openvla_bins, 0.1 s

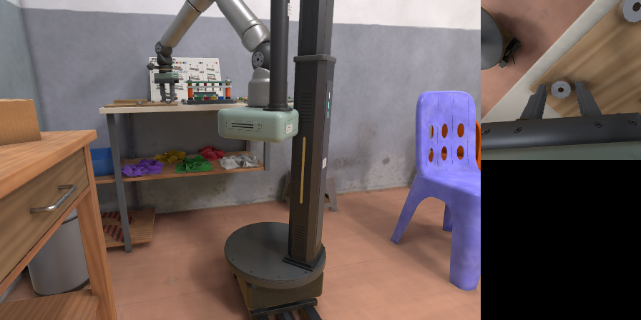R -347 -294 1281, 2 97 26, -90 -9 43, 43. Base. Camera 876, -1 -97 -26

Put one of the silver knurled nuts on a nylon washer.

128 129 128 128 128 128 100 128 128 128
